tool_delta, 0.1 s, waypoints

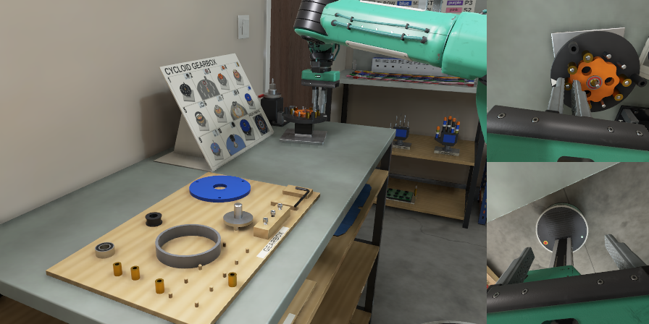R 500 25 1221, -1 100 -1, 62 1 78, 110. L 243 299 1361, 0 100 0, -86 0 50, 12. Base. Camera 403, 0 33 94, 100 0 0

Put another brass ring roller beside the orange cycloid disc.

R500499500499500500500 L500500501500500500510 B500500500
